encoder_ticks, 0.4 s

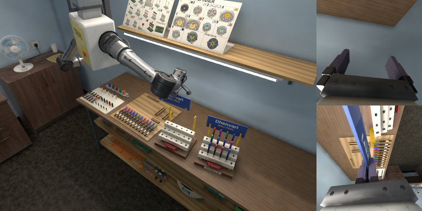R joints 36 78 -64 119 78 -69 -76, 347 -384 355, -7 17 -98, -91 -41 0, 3. L joints -42 17 19 133 12 -50 18, 271 409 305, 69 19 -70, -26 96 0, 94. Torso joints 656. Base. Camera -344 -1259 1171, 42 65 -63, 84 -55 -1
2457,2938,1325,3402,2937,1265,1186,3,1573,2240,2263,3559,2187,1479,2251,94,656,0,0,2048

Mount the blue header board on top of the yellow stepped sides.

2449,2972,1338,3283,3008,1283,1022,0,1573,2240,2264,3559,2186,1479,2251,94,656,0,0,2048
